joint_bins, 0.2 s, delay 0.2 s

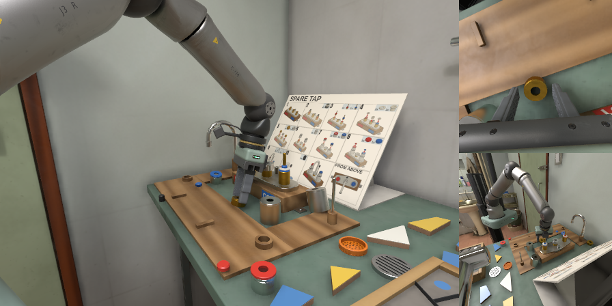R joints -6 52 -16 81 21 65 27, 594 -11 31, -25 13 -96, 68 73 -8, 51. Torso joints 462. Base. Camera 76 -345 285, 80 56 -23, 56 -82 -4

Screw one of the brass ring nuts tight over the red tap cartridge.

128 128 128 128 128 128 128 119 128 128 128 128
